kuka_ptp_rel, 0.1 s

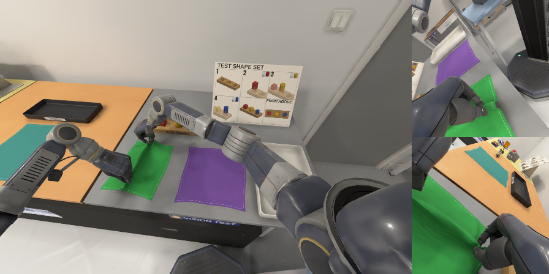R joints -5 70 -59 38 73 -60 -33, 625 94 46, -1 -1 -100, 42 91 -1, 0, tips 16 41 123, 17 54 124, 6 45 63, -10 43 56, -22 42 51. L joints 47 66 -77 75 99 -94 -87, 458 189 46, 0 1 -100, 42 91 1, 0, tips 15 -46 125, 16 -59 127, 6 -45 64, -10 -42 56, -22 -42 51. Torso joints 529. Base. Camera 110 -21 589, 64 -19 -74, -29 -96 0

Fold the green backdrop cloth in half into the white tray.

R: PTP_REL {A1 0.17, A2 -0.04, A3 -0.02, A4 0.25, A5 -0.05, A6 -0.08, A7 0.08}
